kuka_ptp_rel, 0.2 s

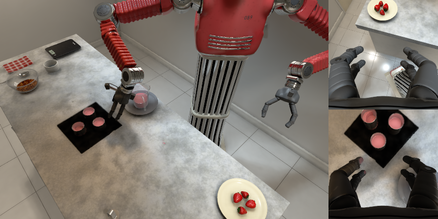R joints 36 80 -62 113 49 -86 -142, 352 -547 134, 0 -45 -89, -100 -1 0, 90, tips 18 -53 147, 18 53 147, -18 52 147, -18 -53 147. L joints 28 67 -59 135 -152 53 -47, 419 200 173, 58 -33 -75, -50 -87 0, 90, tips 19 53 147, 18 -53 147, -18 -53 146, -18 53 147. Torso joints 668. Camera 1075 -281 936, -67 -2 -74, -4 100 1

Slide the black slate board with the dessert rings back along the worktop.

END
